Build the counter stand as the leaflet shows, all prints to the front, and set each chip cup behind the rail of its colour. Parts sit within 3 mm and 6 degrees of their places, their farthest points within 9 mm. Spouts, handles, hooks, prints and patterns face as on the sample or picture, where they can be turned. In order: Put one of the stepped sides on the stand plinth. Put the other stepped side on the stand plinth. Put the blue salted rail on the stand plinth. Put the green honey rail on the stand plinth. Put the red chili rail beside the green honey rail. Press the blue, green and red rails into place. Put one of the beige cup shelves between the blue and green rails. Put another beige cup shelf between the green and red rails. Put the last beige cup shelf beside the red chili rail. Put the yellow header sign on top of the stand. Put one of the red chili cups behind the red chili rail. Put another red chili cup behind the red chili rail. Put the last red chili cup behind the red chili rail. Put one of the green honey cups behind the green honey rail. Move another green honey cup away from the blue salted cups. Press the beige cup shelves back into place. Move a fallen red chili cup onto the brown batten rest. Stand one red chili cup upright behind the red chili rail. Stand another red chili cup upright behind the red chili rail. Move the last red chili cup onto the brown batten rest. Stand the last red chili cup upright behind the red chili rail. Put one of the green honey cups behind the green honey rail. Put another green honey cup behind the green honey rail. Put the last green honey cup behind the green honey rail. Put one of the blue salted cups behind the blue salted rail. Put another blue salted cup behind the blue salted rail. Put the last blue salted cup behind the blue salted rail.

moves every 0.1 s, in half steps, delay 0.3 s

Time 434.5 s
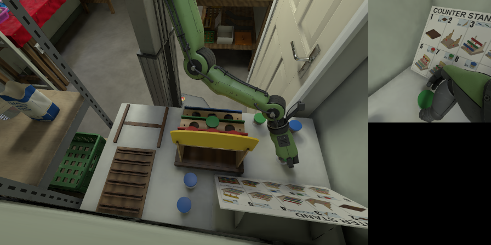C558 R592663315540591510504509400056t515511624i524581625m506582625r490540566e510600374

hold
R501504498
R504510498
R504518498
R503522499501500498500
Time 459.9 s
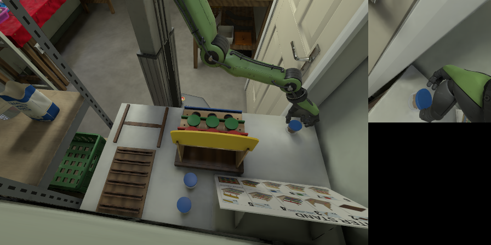C558 R612664349495597474598500479056t515511624i524582625m506582625r490540566e525602391

R498516499
hold
hold
hold
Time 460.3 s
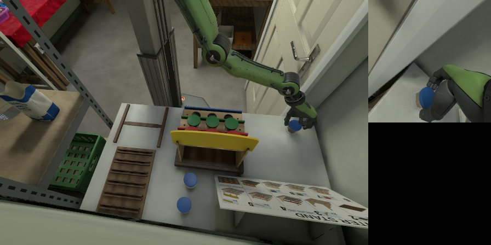C558 R612668348495597475598500479056t515511624i524582625m506582625r490540566e526601391

Rt500505500i500495500m500495500
hold
Rt500505500i500495500m500495500
Rt500504500i500495500m500496500
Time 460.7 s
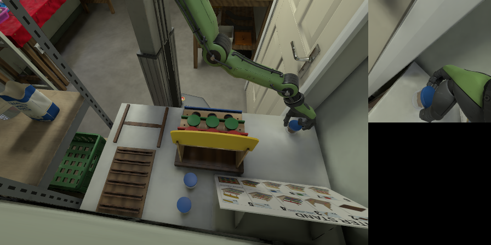C558 R612669348495597474598500479054t515512624i524581625m506581625r490540566e526601391

Rt500499500i500499500m500496500
Rt501503500i500499500m501500500
Rt501508499i499497499m500499499r500500498
Rt501513498i499495499m500497499r500500497
R502494501i499494499m500495499r500500497
R502484501t500511498i499493499m500494499r500500497
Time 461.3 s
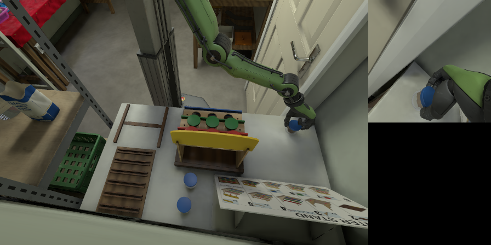C558 R612669348495597474598500479047t515515625i524576626m506576625r490540566e526601391

R494476501499502497500r500500497
R483472504498504492500r500500497
R470470506498506489500r500500497
R454468508498506489500
